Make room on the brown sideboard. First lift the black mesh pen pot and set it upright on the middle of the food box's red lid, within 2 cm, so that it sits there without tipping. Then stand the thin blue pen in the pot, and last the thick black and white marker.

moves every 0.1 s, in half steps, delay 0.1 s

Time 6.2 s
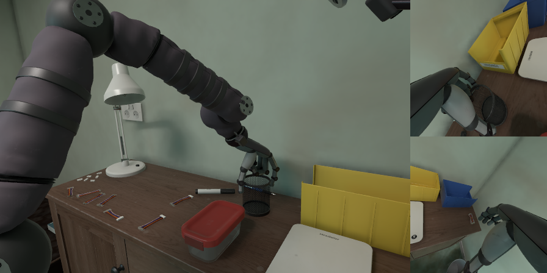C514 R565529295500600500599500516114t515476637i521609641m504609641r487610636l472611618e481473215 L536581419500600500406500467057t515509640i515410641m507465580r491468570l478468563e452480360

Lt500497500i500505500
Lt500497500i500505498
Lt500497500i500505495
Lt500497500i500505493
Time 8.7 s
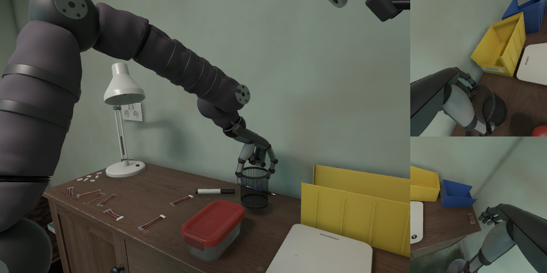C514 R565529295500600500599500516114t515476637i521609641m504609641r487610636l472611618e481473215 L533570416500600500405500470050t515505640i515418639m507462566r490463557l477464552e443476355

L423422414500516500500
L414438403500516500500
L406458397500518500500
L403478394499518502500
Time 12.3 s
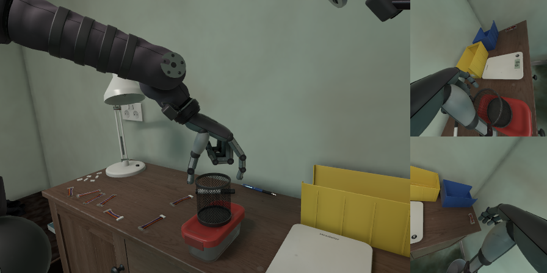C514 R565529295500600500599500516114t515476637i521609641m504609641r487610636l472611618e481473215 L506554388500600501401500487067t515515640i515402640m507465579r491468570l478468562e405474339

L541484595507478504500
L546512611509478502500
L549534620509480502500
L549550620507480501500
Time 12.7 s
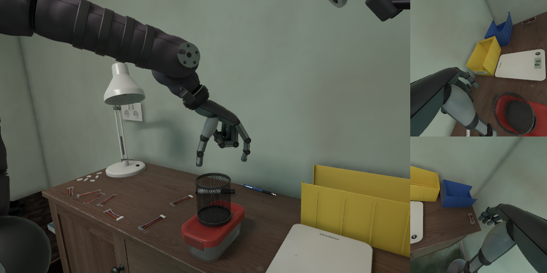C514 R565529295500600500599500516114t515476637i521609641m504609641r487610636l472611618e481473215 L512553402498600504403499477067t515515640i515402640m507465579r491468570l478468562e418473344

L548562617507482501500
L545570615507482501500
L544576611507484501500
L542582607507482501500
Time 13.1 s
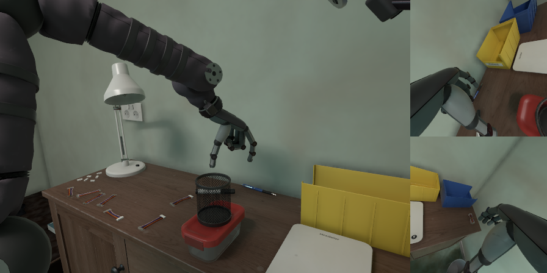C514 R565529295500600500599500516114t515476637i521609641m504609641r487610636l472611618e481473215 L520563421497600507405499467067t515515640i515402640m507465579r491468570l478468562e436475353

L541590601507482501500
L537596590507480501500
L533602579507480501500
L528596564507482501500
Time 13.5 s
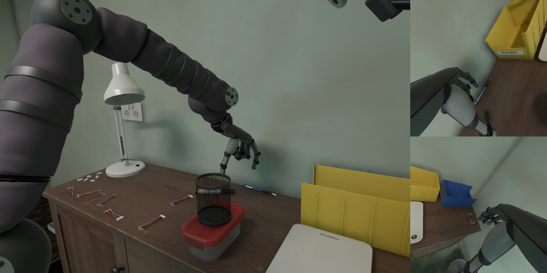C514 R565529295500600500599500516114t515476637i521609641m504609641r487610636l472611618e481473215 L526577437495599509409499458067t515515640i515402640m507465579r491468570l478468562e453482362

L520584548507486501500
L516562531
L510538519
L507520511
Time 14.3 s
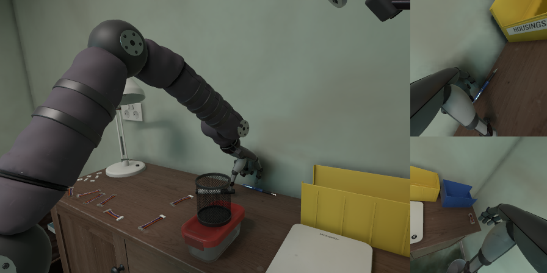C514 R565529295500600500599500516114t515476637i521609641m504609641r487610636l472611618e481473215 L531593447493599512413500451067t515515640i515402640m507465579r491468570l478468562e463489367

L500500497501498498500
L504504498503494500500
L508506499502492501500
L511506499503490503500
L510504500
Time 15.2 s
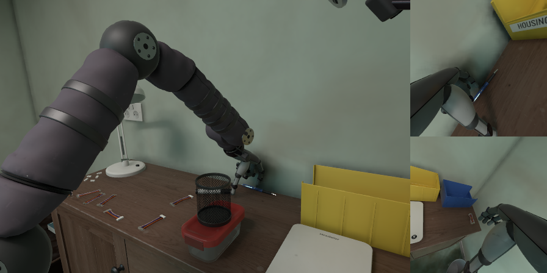C514 R565529295500600500599500516114t515476637i521609641m504609641r487610636l472611618e481473215 L533595447492599513416501446067t515515640i515402640m507465579r491468570l478468562e469490365

L498512499
L498514499
L498514499
L500514497
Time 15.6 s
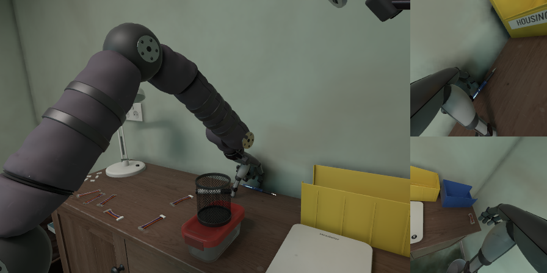C514 R565529295500600500599500516114t515476637i521609641m504609641r487610636l472611618e481473215 L533598447492599513416501446067t515515640i515402640m507465579r491468570l478468562e470491365

L497496497
hold
hold
Lt501499500
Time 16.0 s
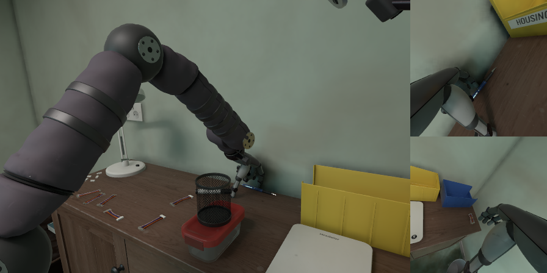C514 R565529295500600500599500516114t515476637i521609641m504609641r487610636l472611618e481473215 L533598447492599513416500446067t515515640i515401640m507465579r491468570l478468562e470491365

hold
hold
L499496494
L499494489
L497492482
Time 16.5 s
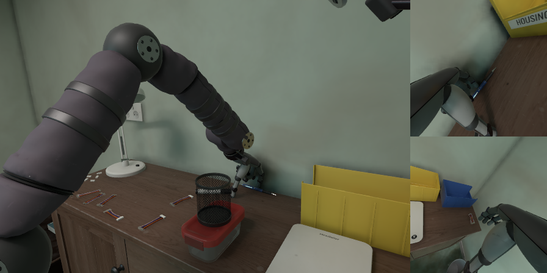C514 R565529295500600500599500516114t515476637i521609641m504609641r487610636l472611618e481473215 L533597447492599513416501446066t515514640i515401640m507465579r491468570l478468562e470491365

L496494476
L494496472
L494496466
L492496465
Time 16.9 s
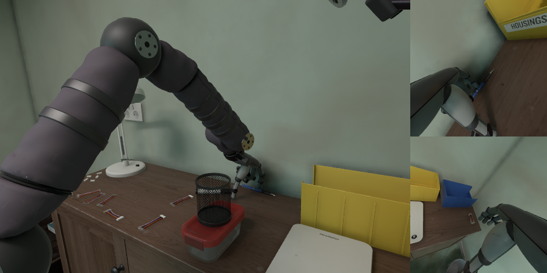C514 R565529295500600500599500516114t515476637i521609641m504609641r487610636l472611618e481473215 L532597443492599513416501446066t515514640i515401640m507465579r491468570l478468562e470489362

L494496464
L494498466
L494498469
L496494476
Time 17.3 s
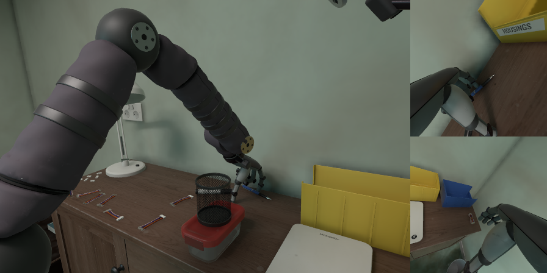C514 R565529295500600500599500516114t515476637i521609641m504609641r487610636l472611618e481473215 L532597437492599513416501446066t515514640i515401640m507465579r491468570l478468562e470486358

L497490482t500495500i500507500
L498484490t500489500i500513500
L497480497500496500500t500489500i500513499
L500478503500492500500t500491497i500512490
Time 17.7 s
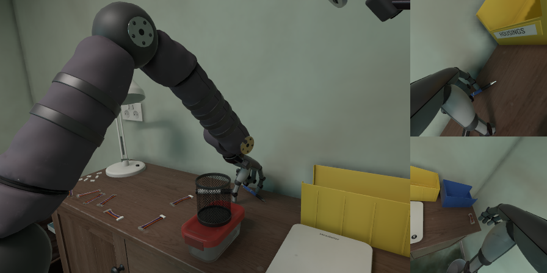C514 R565529295500600500599500516114t515476637i521609641m504609641r487610636l472611618e481473215 L531595436492599513417501445048t515503640i515415639m507465579r491468570l478468562e470485356

L501478506500486500500t500491491i500513483
L502482504t500489483i500511485
Lt500491486i500511493
Lt499488491i500511498
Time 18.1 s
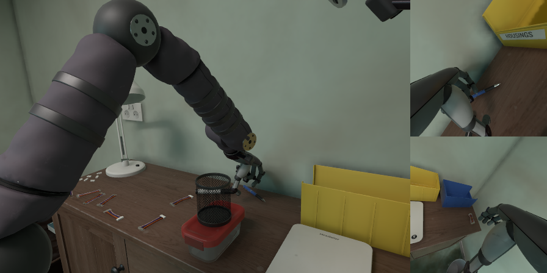C514 R565529295500600500599500516114t515476637i521609641m504609641r487610636l472611618e481473215 L531593436491599513420501441029t516491624i515430623m507465579r491468570l478468562e472485354

L498496499t500488497i500505500
Lt500492499i500505500
Lt500498500
Li500502500
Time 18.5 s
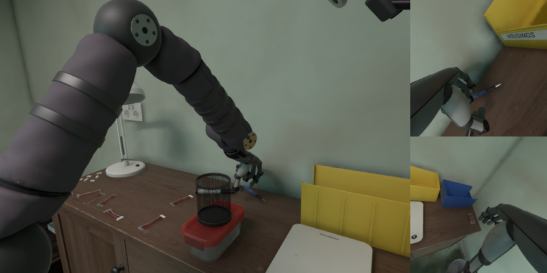C514 R565529295500600500599500516114t515476637i521609641m504609641r487610636l472611618e481473215 L531593437491599513420501440014t515480622i516438623m507465579r491468570l478468562e472485353

Lt501500500
Lt500501500i500501500
L500496497t500498500
L504490495500504500500i501503499
L514488493497510500500t500494499i501505498m500500497r500500497l500500498
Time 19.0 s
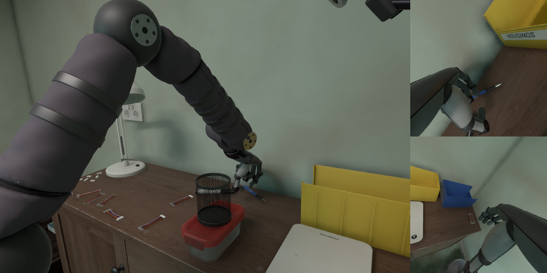C514 R565529295500600500599500516114t515476637i521609641m504609641r487610636l472611618e481473215 L532592436491599513419501441013t515479622i516439623m507465579r491468570l478468562e472485353

L528488492494520498500t500498500i500499500m500500501r500500501l500500501
L543498489491528495500m500500501r500500501l500500501
L551516488491534495500
L549528488491532495500
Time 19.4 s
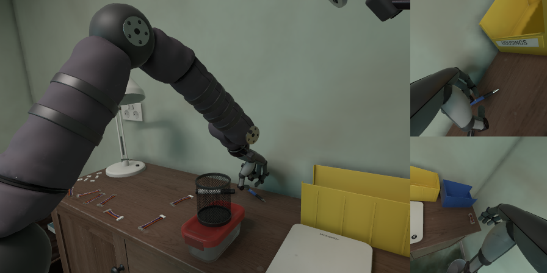C514 R565529295500600500599500516114t515476637i521609641m504609641r487610636l472611618e481473215 L538592435494599510412499452011t515477622i516438623m507465580r491468570l478468563e467486361

L537534489494526495500
L522528492494518495500
L509516495
hold
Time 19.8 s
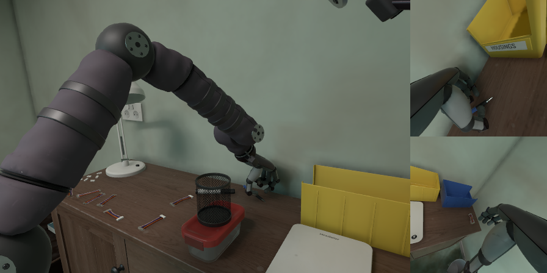C514 R565529295500600500599500516114t515476637i521609641m504609641r487610636l472611618e481473215 L543598434497600507407500463011t515477622i516438623m507465580r491468570l478468563e466491368

hold
hold
hold
L498500499
L500504500
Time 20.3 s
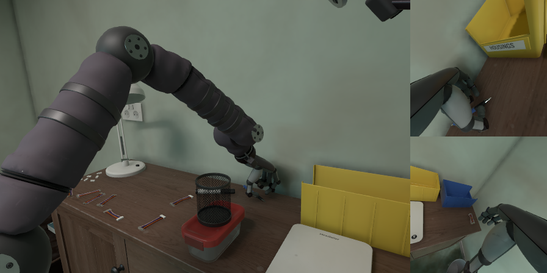C514 R565529295500600500599500516114t515476637i521609641m504609641r487610636l472611618e481473215 L543598434497600507407500463011t515477622i516438623m507465580r491468570l478468563e465491369

L500508500
L500510500
L500512497
L500512497
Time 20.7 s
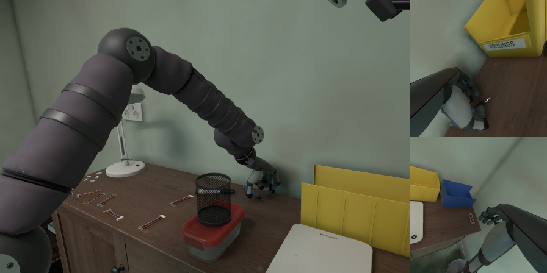C514 R565529295500600500599500516114t515476637i521609641m504609641r487610636l472611618e481473215 L543600434497600506407500463011t515477622i516438623m507465580r491468570l478468563e466492370

L497514497
L498512499
L498512499
L498512499
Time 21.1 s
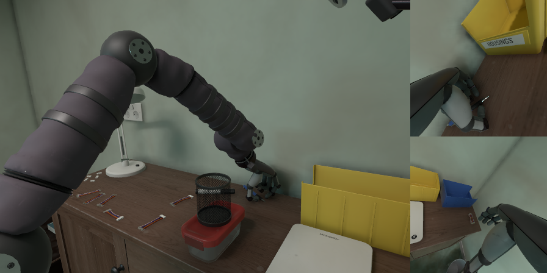C514 R565529295500600500599500516114t515476637i521609641m504609641r487610636l472611618e481473215 L543602434497600507407500463011t515477622i516439622m507465580r491468570l478468563e467493370

L498496499
hold
hold
hold
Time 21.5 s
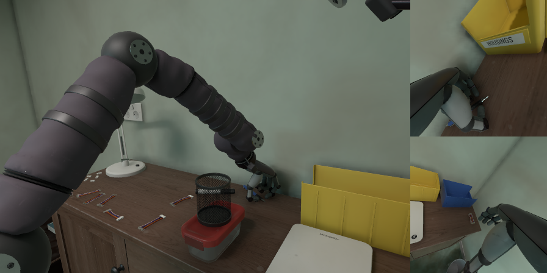C514 R565529295500600500599500516114t515476637i521609641m504609641r487610636l472611618e481473215 L543602434497600506407500463011t515477622i516439622m507465580r491468570l478468563e467493370

Li499500501
hold
L498498496t501495500i500505501
Li501505500
L497500497i501506500
Li501505500
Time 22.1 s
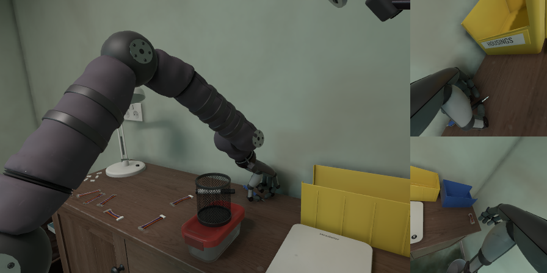C514 R565529295500600500599500516114t515476637i521609641m504609641r487610636l472611618e481473215 L543602434497600507407500463005t516473622i516443623m507465579r491468570l478468563e467493370

Lt500499500i500505500
Lt500498500i500505500
Lt500497500i500505500
Lt501496500i501505500
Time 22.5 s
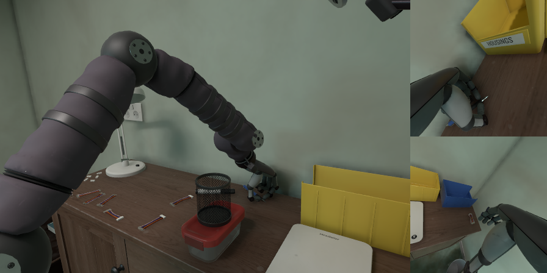C514 R565529295500600500599500516114t515476637i521609641m504609641r487610636l472611618e481473215 L543602434497600507407500463000t516471622i517448623m507465579r491468570l478468563e467493370

Lt500501500i500501500
Lt500499498i500502498m500500499r500500499l500500499
Lt500496498i501504497m500500496r500500496l500500497
Lt500494498i501505497
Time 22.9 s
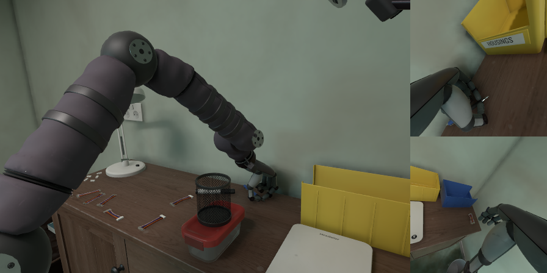C514 R565529295500600500599500516114t515476637i521609641m504609641r487610636l472611618e481473215 L543602434497600506407500463000t516471621i517450622m507465579r491468569l478468562e467493370

Lm500500496r500500496l500500497
Lt501494498i501506498m500500496r500499496l500499497
Lm500500496l500499497
Lm500500496r500499497l500499497
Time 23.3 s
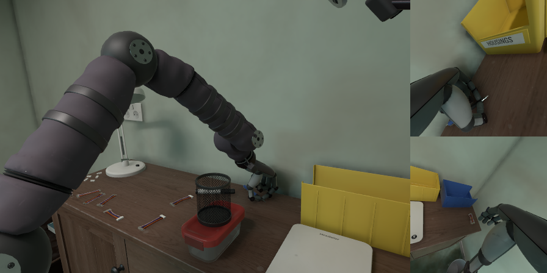C514 R565529295500600500599500516114t515476637i521609641m504609641r487610636l472611618e481473215 L543602434497600507407500463000t517469621i518450623m507465572r491467563l478467557e467493370

Li501506497m500500496r500499497l500499497
hold
Lm500499497r500499497l500499497
L500498497
